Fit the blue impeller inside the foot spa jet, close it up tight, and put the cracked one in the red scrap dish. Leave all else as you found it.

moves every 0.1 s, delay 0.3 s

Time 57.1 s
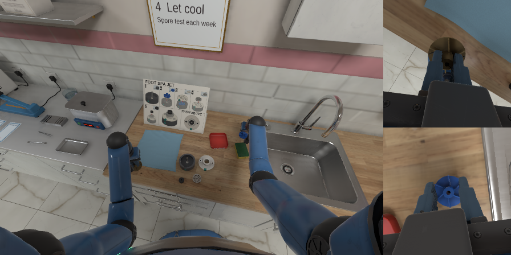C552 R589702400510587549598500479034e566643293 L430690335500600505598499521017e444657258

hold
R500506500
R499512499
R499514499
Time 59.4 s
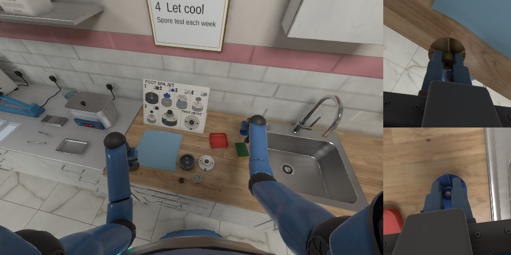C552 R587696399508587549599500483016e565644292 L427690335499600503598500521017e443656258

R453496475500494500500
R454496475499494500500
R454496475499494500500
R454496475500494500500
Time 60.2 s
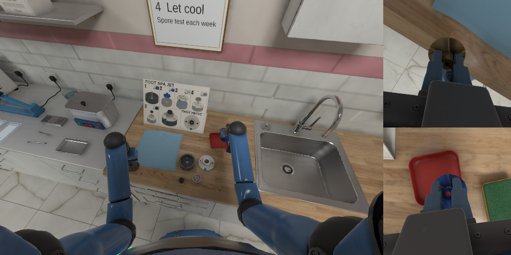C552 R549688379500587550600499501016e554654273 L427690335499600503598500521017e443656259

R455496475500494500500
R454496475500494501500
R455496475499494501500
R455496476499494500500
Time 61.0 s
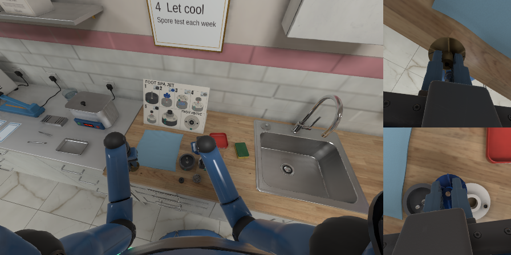C552 R509684357491587549598499518016e548657260 L427690335499600503598500521017e443656259

R488513493500497500500
R496509498
R499503500
hold
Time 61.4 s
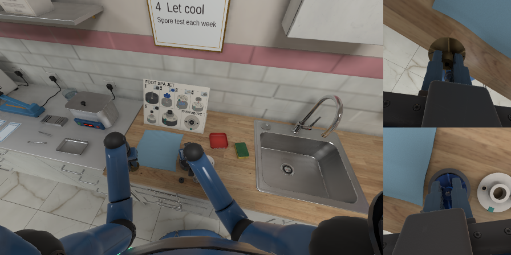C552 R496686350488587549597500525016e546657258 L427690335499600504598500521017e444656259

hold
hold
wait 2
R500499500
hold
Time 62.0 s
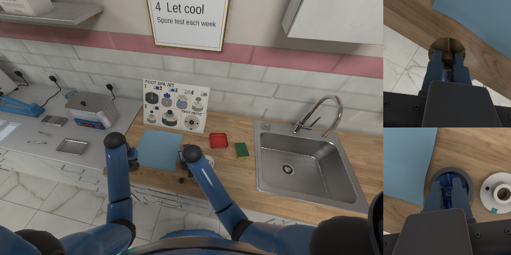C552 R495688350487587548596500526016e546657257 L427690335499600504598500521017e443656259

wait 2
R500502500500492500500
R500504500500484501500
R500505499500482501500
R499505499500482500500
R499506499500482500500
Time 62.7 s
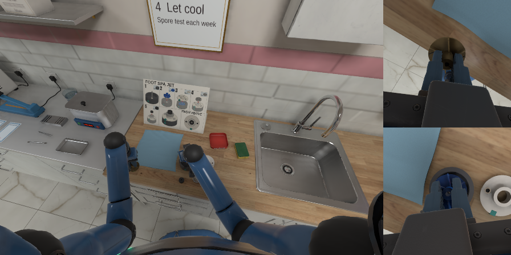C552 R495689350483587547594500534016e546657257 L427690335499600504598500521017e444656259

R499505499500483500500
R500503499500490500500
hold
hold
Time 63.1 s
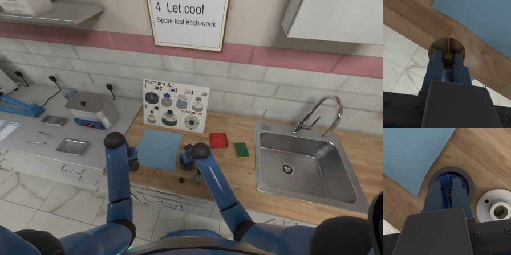C552 R495691350470586541581500559016e548657256 L427690335499600504598500521017e443656259

R500508500
R500517500
R500521499
R500520499
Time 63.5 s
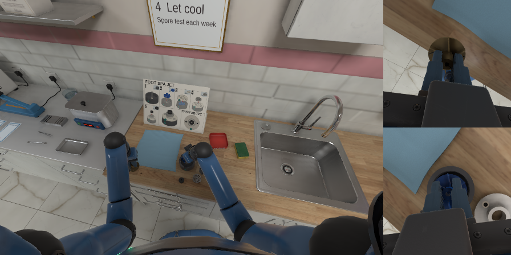C552 R495692350468586539578500563016e548657257 L427690335499600504598500521017e443656259

R500516500
R500511500
R500506500
R500503499500499500517
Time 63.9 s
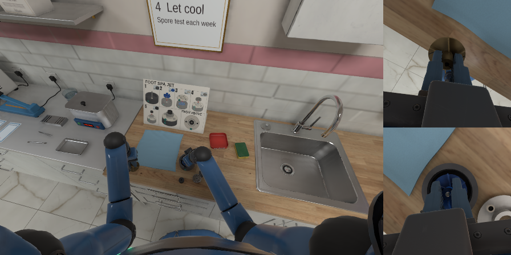C552 R495701349468587539578500563016e549657255 L427690335499600504598500521017e443656259

hold
hold
hold
hold
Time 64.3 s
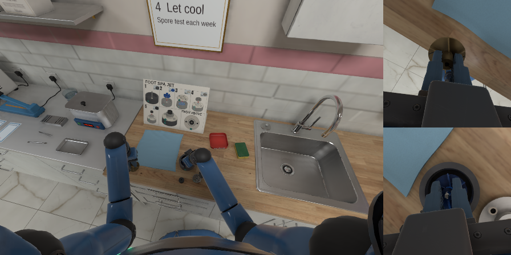C552 R495703350468586539577500564016e549657255 L427690335499600504598500521017e443656259

hold
hold
hold
R500489500499499499524
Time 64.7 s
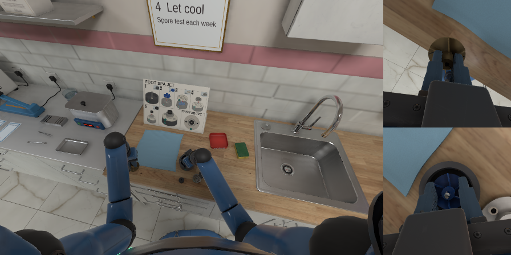C552 R495703349468587538577500564033e549657255 L427690335499600503598500521017e443656259

R501479500498497497500
R503473499496491493500
R508472497494485490500
R522480498492483488500
R537494499492483487500
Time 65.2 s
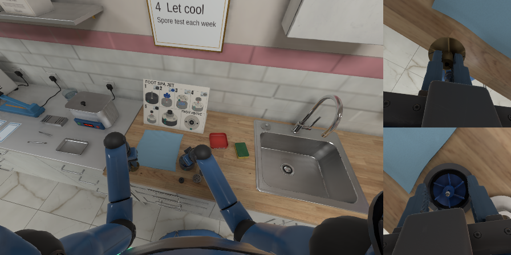C552 R495697349469588535574499567057e548657257 L427690335499600504598500521017e443656259

R545505500492483487500
R546511499492482487500
R540517499492482487500
R531520499492483487500
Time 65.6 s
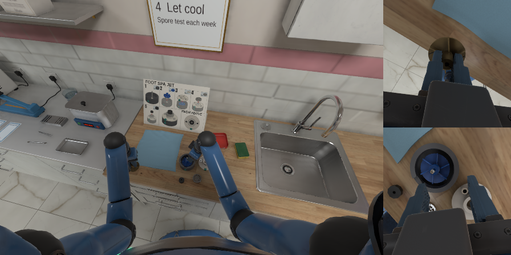C552 R507691349479596519555496584057e547655265 L427690335499600504598500521017e444656259

R520521498493486489500
R510518499495489492500
R503510499498494495500
hold
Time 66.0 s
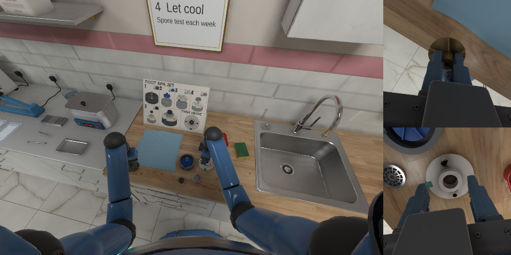C552 R522699348494600503530499595057e547654270 L427690335499600504598500521017e443656259

R500500499500500500500
hold
R501501500
R500507501
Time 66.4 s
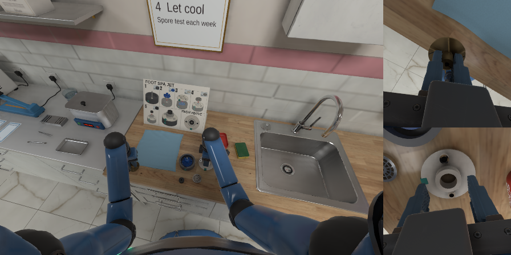C552 R524703348500600500523500597057e547653272 L427690335499600503598500521017e443656258

R500514501
R500516501
R501514500
R501508500
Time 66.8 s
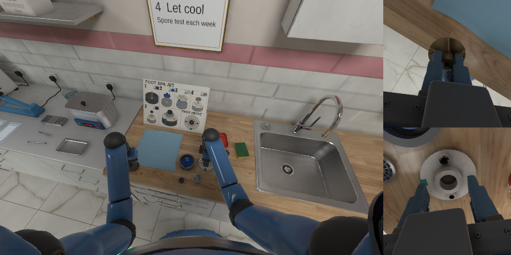C552 R524705348500600500523500597057e546653272 L427690335499600504598500521017e443656259

hold
hold
R499499500500500500460
R499500499500500500460
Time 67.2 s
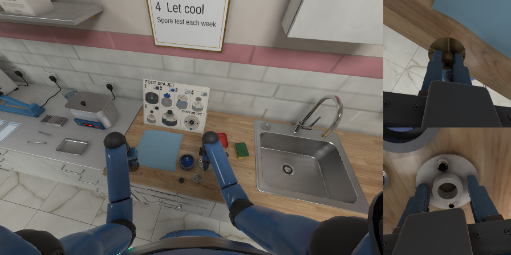C552 R524710348500600500523500597057e547653272 L427690335499600504598500521017e443656259

R500500499500500500460
R500500500500500500460
R500499500500500500490
R500499500500500500490
R500500500500500500490
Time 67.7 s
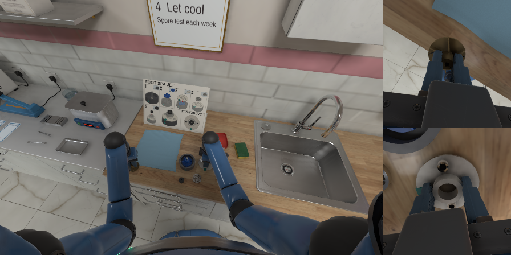C552 R524710348500600500523500597041e547653272 L427690335499600503598500521017e443656259

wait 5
R501489500
R500476500
R498465500
R495458499
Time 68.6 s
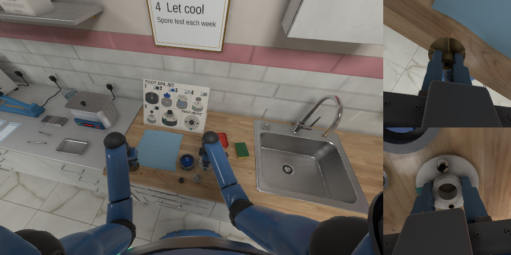C552 R524710348500600500523500597041e547653272 L427690335499600504598500521017e443656259

R485459500501500500500
R472465500
R461478499
R455489499499499500500
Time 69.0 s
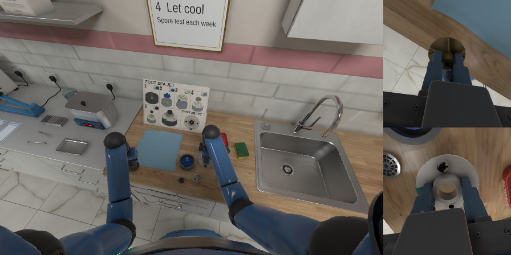C552 R523696348500600500523500597041e546653273 L427690335499600503598500521017e443656259

R457498499
R464502499
R477508499
R489512500
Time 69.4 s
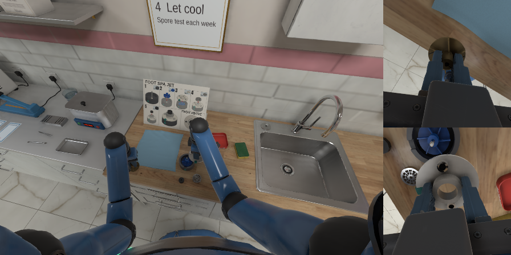C552 R507686348500600500522500597041e539650278 L427690335499600504598500521017e443656259

R497509500
R500503500
hold
hold
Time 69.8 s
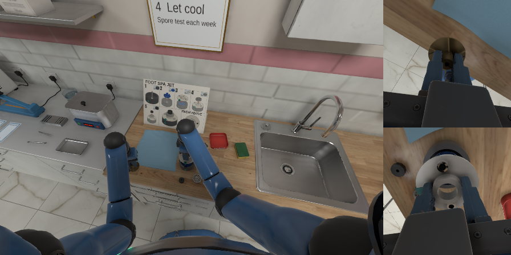C552 R496689348500600500522500598041e535648280 L427690335499600504598500521017e444656259

R500510499
R501520499
R501522499
R500519500500500500500
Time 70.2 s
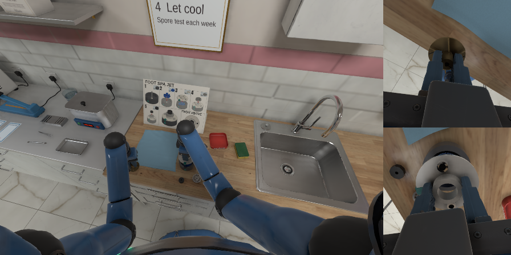C552 R496690348500600500522500598041e534648280 L427690335499600504598500521017e443656259

R500514500
R500508500
R500507500
R500506500
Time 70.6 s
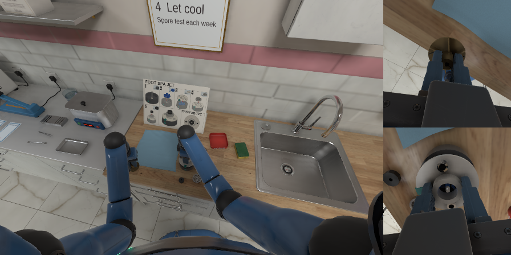C552 R496699348500600500522500598041e535649279 L427690335499600504598500521017e443656259

R500505499
hold
hold
R501498499
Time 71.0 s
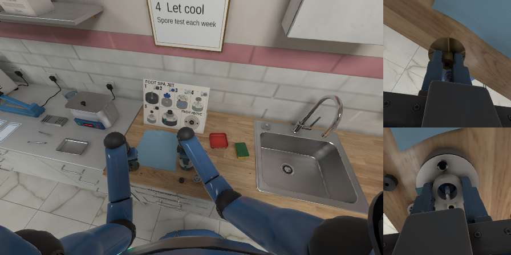C552 R496702348500600500522500598041e535649279 L427690335499600504598500521017e444656259

R501493499
R500492500
hold
hold
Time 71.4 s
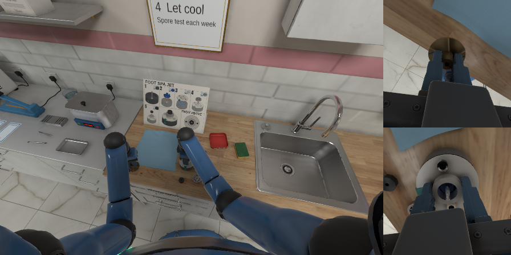C552 R496702348500600500522500598041e535649278 L427690335499600504598500521017e443656259

hold
R500499500500500504500
R500499501501500507500
R501500500501500505500
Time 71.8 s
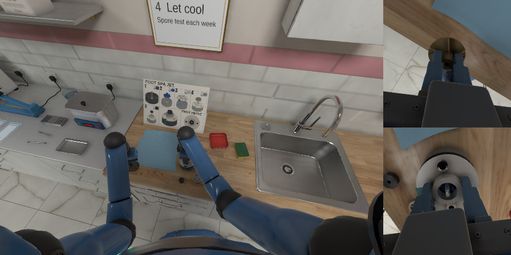C552 R496700348500600500522500598041e535649278 L427690335499600504598500521017e443656259

R500500499500500502500
hold
hold
R500502500
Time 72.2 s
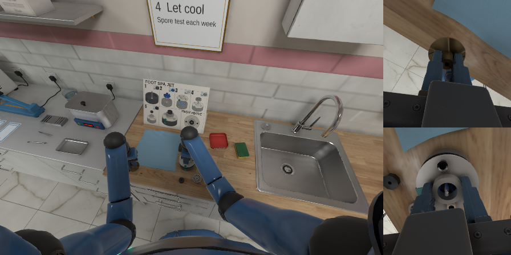C552 R496700348493600501522501598041e537650277 L427690335499600503598500521017e443656258

R500505500
R500507499
R500507499
hold
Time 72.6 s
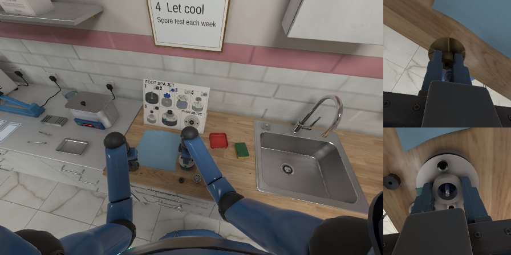C552 R496700348493600501522501598041e537650277 L427690335499600504598500521017e443656259

R500501500
hold
hold
R500501500500499500517
